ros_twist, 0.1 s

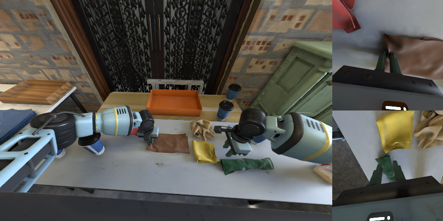R 408 -268 134, 0 0 -100, 100 -1 0, 30. L 503 121 14, 0 0 -100, -3 -100 0, 13. Base. Head 3 45. Camera 160 4 630, 71 4 -71, 5 -100 0

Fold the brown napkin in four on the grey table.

right_twist: {linear: {x: 0.000, y: 0.000, z: 0.000}, angular: {x: 0.00, y: 0.00, z: 0.00}}
right_gripper: {position: 0.030}
left_twist: {linear: {x: -0.001, y: -0.016, z: 0.000}, angular: {x: 0.00, y: 0.00, z: 0.00}}
left_gripper: {position: 0.010}
cmd_vel: {linear: {x: 0.000, y: 0.000}, angular: {z: 0.00}}
head: {pan: 0.00, tilt: 0.00}
